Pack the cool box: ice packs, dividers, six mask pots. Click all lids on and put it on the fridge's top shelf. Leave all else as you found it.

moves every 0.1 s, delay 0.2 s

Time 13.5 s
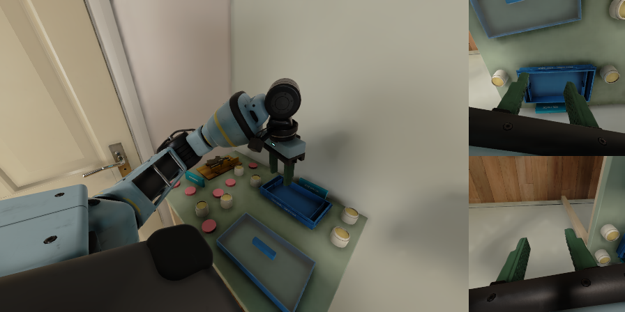C530 R592565272508599513417500556050e612534196 L526565343513599506457500590050e454552352 E548531

hold
hold
hold
hold
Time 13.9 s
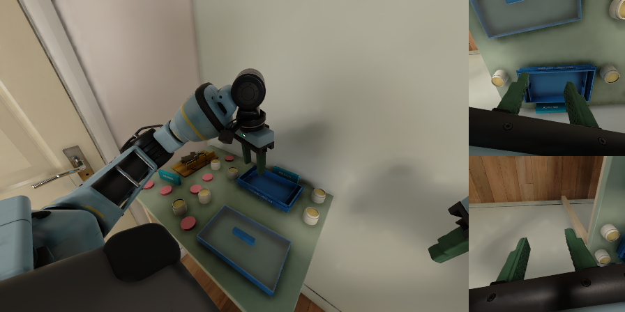C532 R586565282507599513411500546050e615534209 L513565346513599508447500585050e441552346 E541532

hold
B501501492
B502502475
B504503459
B505504453
B505504458
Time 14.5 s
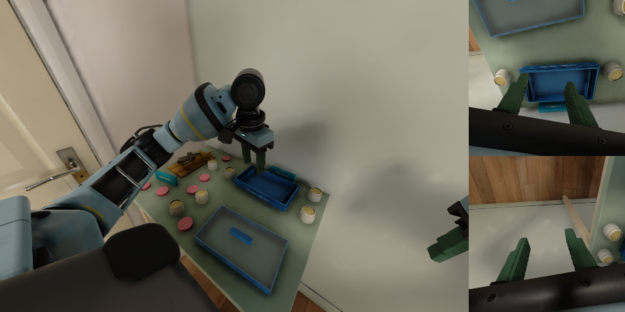C532 R586565282507599513411500546050e615534209 L514565346513599508447500585050e441552346 E541532

B503502472
hold
hold
hold
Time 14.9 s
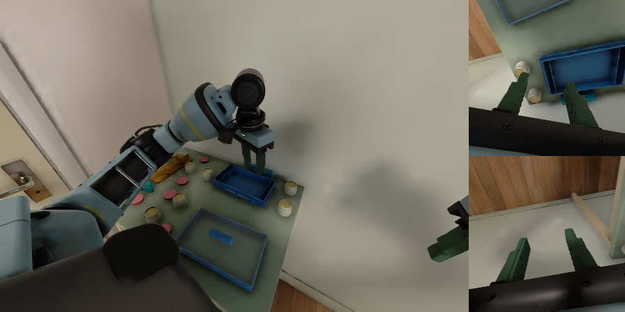C532 R586565282507599513411500546050e615533208 L513565346512599507447500585050e441552346 E541532

hold
hold
hold
hold
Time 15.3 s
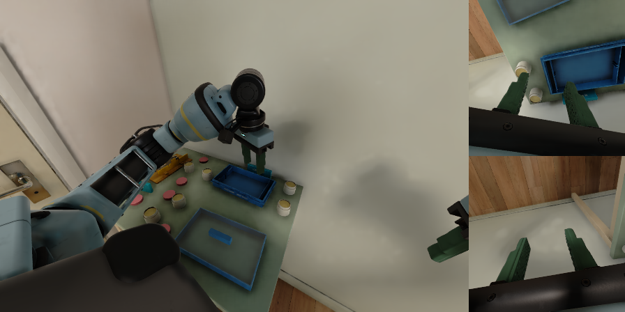C532 R586565282507599513411500546050e615534209 L513565346513599508447500585050e441552346 E541532

L502505508501505501477e498496500
L504511517503510503500e497492500
L505515523504514504500e497491500
L506518526504516504500e498488500
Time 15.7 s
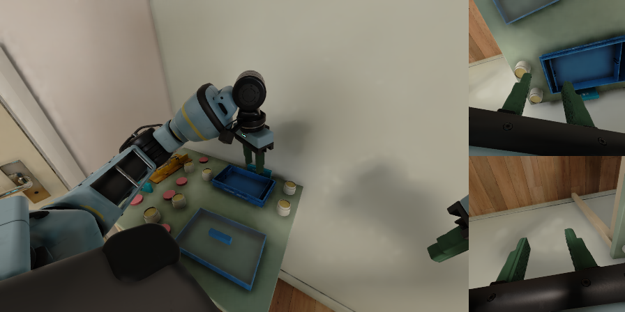C532 R586565282507599513411500546050e615534209 L514567348512599508452498588036e440551346 E541532

L507518529505516504500e501490501
L507518529506516504500e504496501
L507518528506517503500
L507516529506517502500
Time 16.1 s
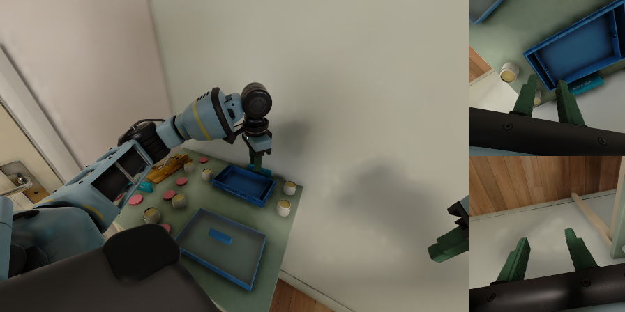C532 R586565282507599513411500546050e615533209 L517574360507599513474490596027e440546346 E541532

L507519529506517503500
L508519529507517503500
L508519528507517502500
L508518528507516501500
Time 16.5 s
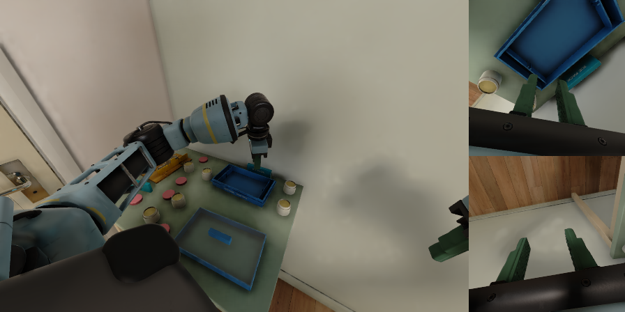C532 R586564282507599513411500546050e615533209 L520581373507598519500481598027e442548346 E541532

L509518529507516500500
L509519529507517500500
L509518529507517500500
L509517528507516500500
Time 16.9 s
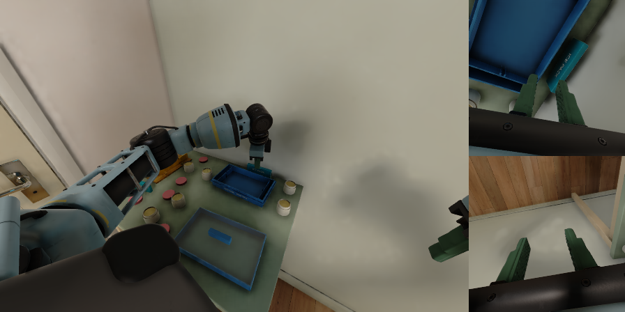C532 R586564282507599513411500546050e615533209 L524589385511596527524471593027e445551346 E541532

L508516525506514499500
L506513520505512499500
L503507512504507499500
hold
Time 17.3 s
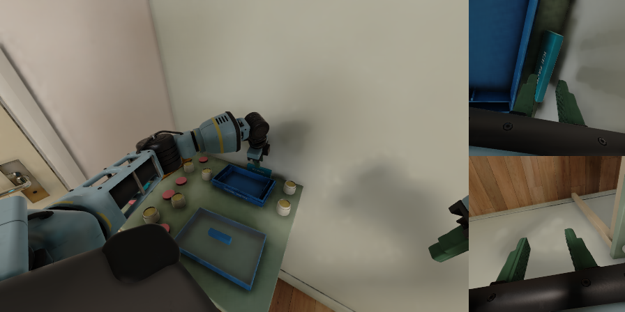C532 R586564282507599513411500546050e615533209 L527597397518593532544463582027e448554346 E541532

hold
hold
L502509502500498500504
L503516502
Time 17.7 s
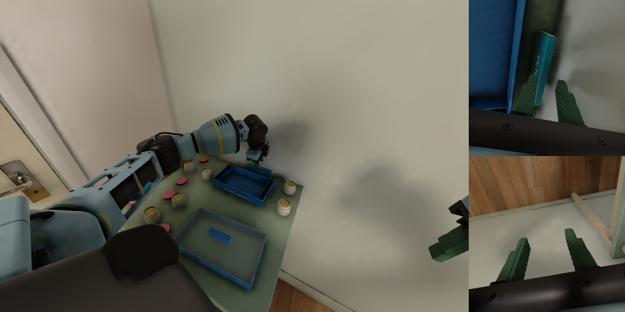C532 R586564282507599514411500546050e615533209 L528598398520592534548461579026e448555346 E541532

L503521503499499500500
L503522503
L502520503
L502522503
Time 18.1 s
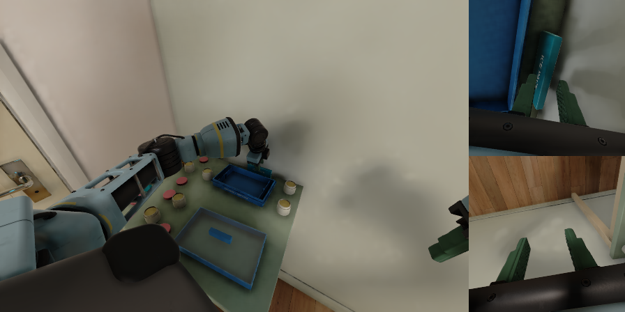C532 R586564282507599514411500546050e615533209 L528601398520592535546460579029e448557346 E541532

hold
hold
hold
L502508504502500498495
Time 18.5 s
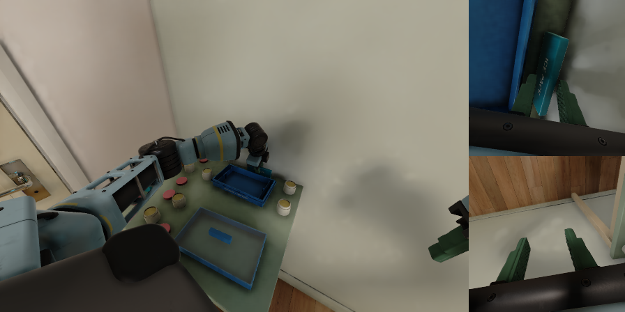C532 R586564282507599514411500546050e615533209 L528604398520592535546460579030e448558346 E541532

L502507504506500496500
L501503502510500494500
L501498501512500493500
L501499501508500495500
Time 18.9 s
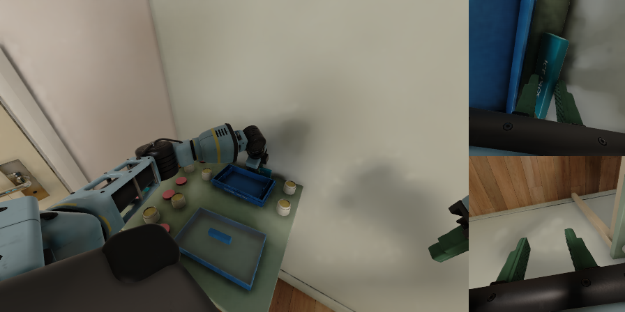C532 R586564282507599513411500546050e615533209 L528605398523588541544453576024e445559345 E541532

L501501500504500497500
hold
hold
L500501500500500500500
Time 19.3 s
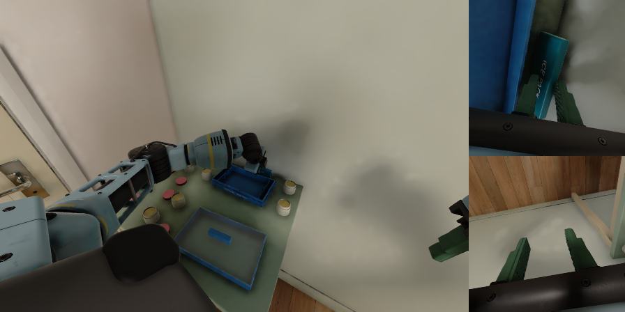C532 R586564282507599513411500546050e615533209 L529606399529581550541442571024e440561345 E541532

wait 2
L500502500
hold
L500502499498500501500
L499501498497500501500
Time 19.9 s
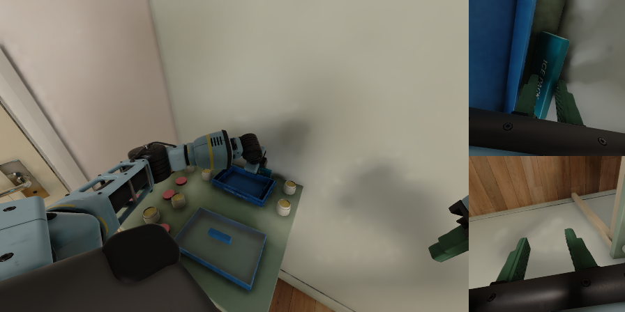C532 R586564282507599513411500546050e615533209 L529606399529581551541442570025e439562345 E541532

L499500498497500502500
L498499498497500502500
L499499498497500502500
L499500498497500502500
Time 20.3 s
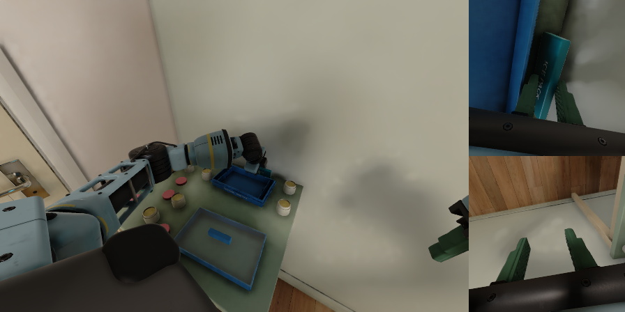C532 R586564282507599513411500546050e615533209 L528606398527583548542445572024e440561345 E541532

L499500497496500502500
L499499498496500502500
L499499498497500502500
L499499498497500502500
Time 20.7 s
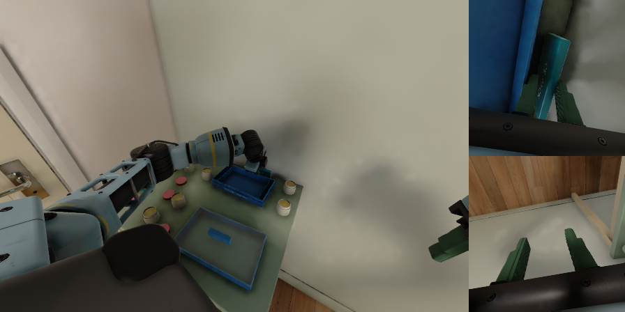C532 R586564282507599513411500546050e615533209 L528606397525587543543450575024e441561345 E541532

hold
hold
L499501500
hold
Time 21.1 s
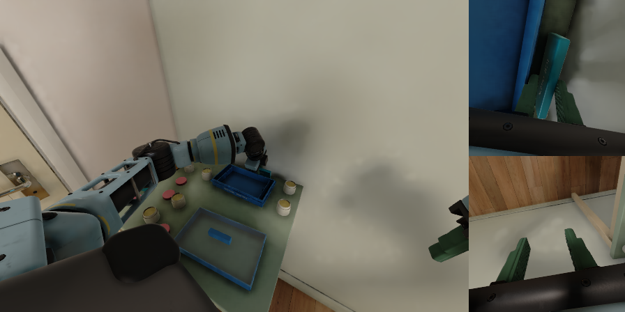C532 R586564282507599513411500546050e615533209 L527606396523589540544454577024e443560345 E541532

hold
hold
hold
L500500501498500501500
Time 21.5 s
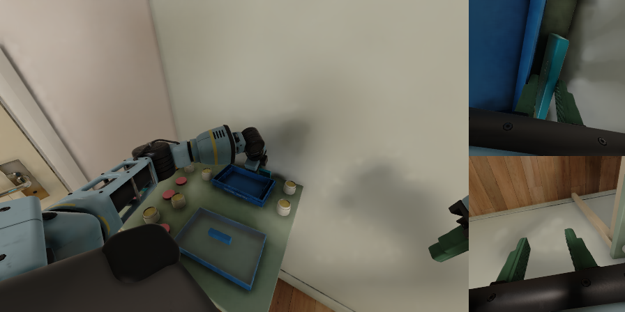C532 R586564282507599513411500546050e615533209 L527606396523589540544454577024e443560345 E541532

L500501501496500503500
L500501501495500503500
L500501500495500503500
L500500500496500502500
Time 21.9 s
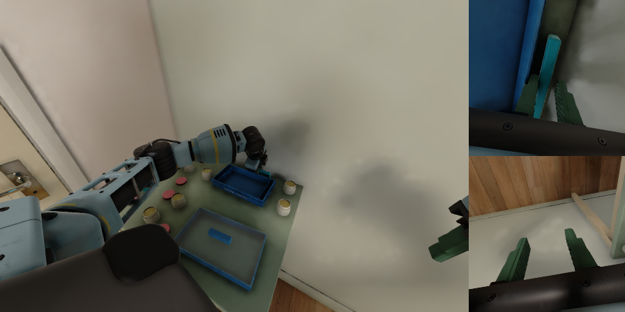C532 R586564282507599513411500546050e615533209 L527606396521591537545458578024e444560345 E541532

hold
L500500500
L500500500500500500476
hold
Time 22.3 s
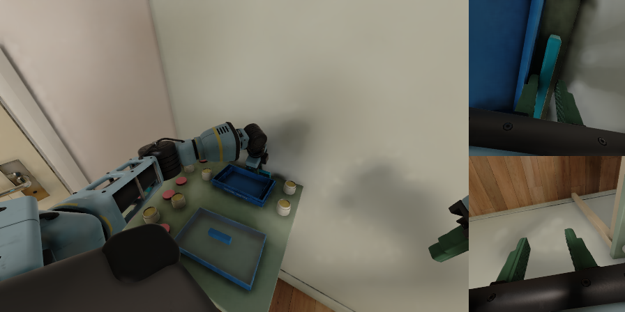C532 R586564282507599513411500546050e615533209 L527606396518593532547463580024e447559345 E541532

hold
hold
L500497500
L500485500e498490500
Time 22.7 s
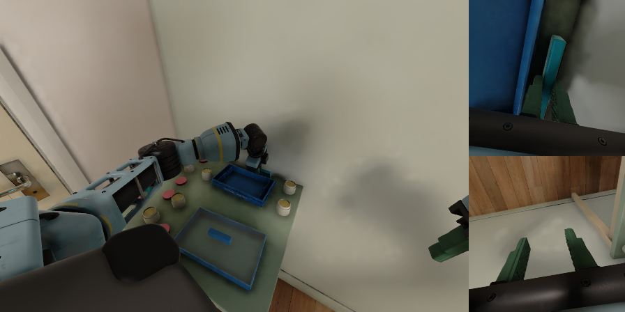C532 R586564282507599513411500546050e615533209 L527606396518593532547463580013e447559345 E541532

L500471500500499500500
L500463497500496500500
L500464494498492501500
L501476492497487501500
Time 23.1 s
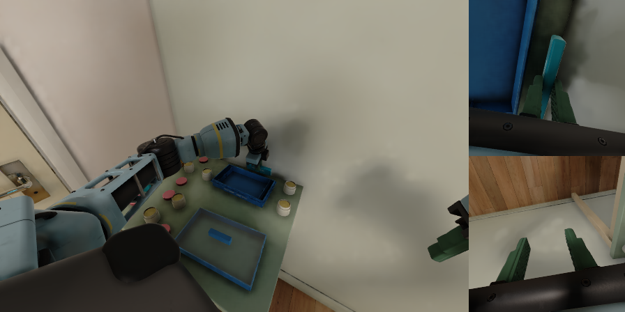C532 R586565282507599513411500546050e615533209 L527600397518593532546463581013e447556346 E541532

L501493489496483502500
L501501488496482502500
L501500488496482501500
L501500488496483501500
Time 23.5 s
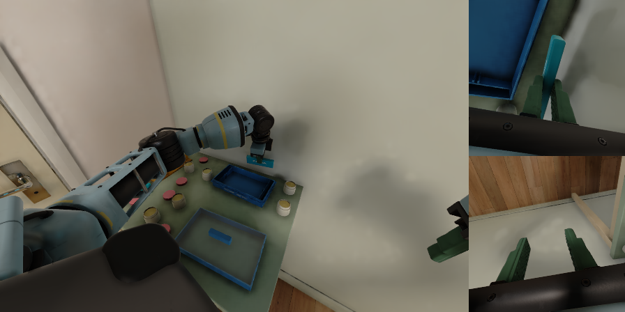C532 R586565282507599513411500546050e615534209 L527590393511594531531467589013e451552346 E541532

L501501487495483501500
L501501487495482500500e509497499
L501501488496482500500
L501500488496482500500
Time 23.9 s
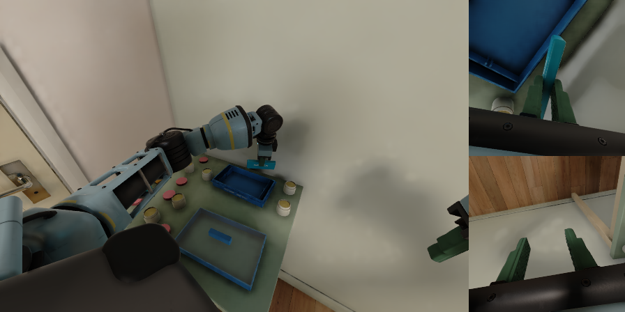C532 R586565282507599513411500546050e615534209 L528591388502596526506474596013e456552345 E541532

L502500487495483499500
L502500487495483499500
L501500487496482499500
L502501487496482499500
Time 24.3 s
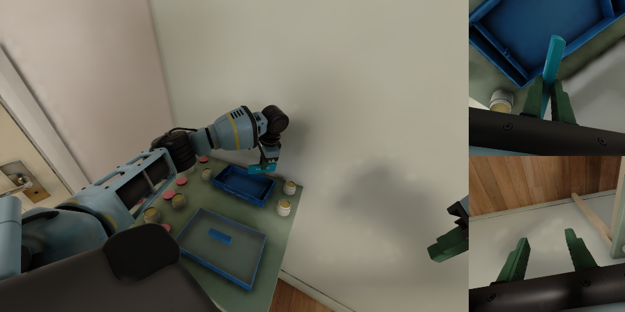C532 R586565282507599513411500546050e615534209 L528591382496598519480480596013e459552345 E541532

L503501487496483498500
L503500487496483498500
L502500488496482498500
L502500488496482497500
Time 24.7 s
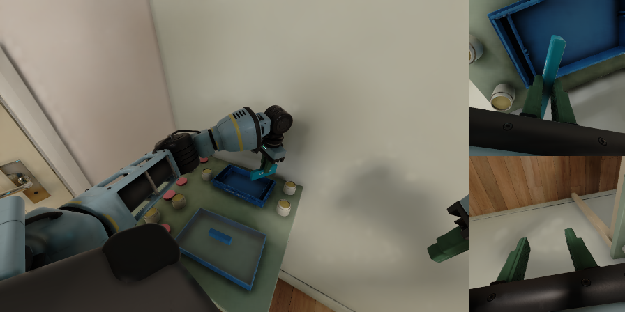C532 R586565282507599513411500546050e615534209 L529591376494599512454487588013e461553344 E541532

L503500487497482497500
L503500488497483497500e498500501
L503500488497483497500
L502500489497484497500
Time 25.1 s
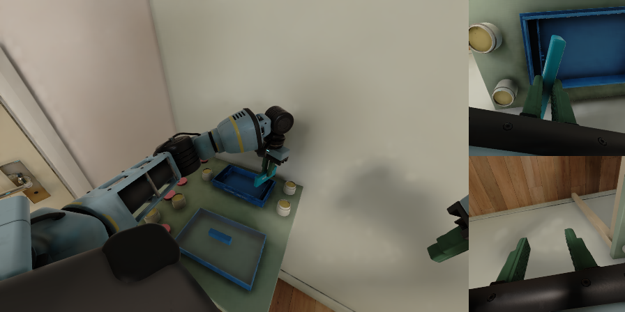C532 R586565282507599513411500546050e615534209 L530591371496600505432494573013e461555344 E541532

L502500491498487498500
L501500495499493499500
hold
hold
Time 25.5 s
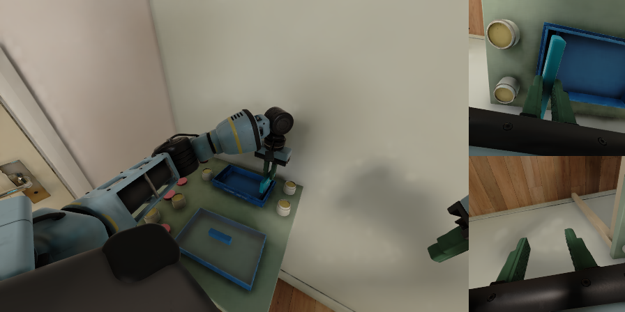C532 R586565282507599513411500546050e615534209 L531591366499600500416499555013e460556344 E541532

hold
L500507501500500499500
L500514501
L500516500
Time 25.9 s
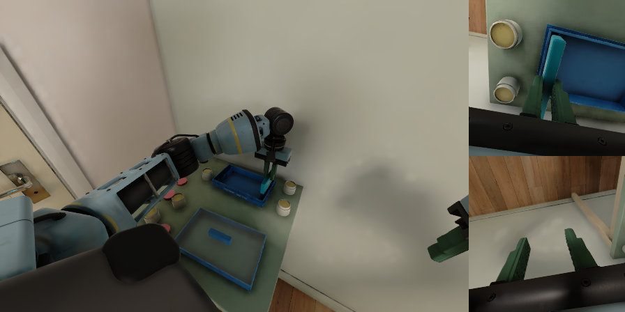C532 R586565282507599513411500546050e615534209 L532592366500600500415500553013e460556344 E541532

L500514500
L500512500
L500510500
L500506500
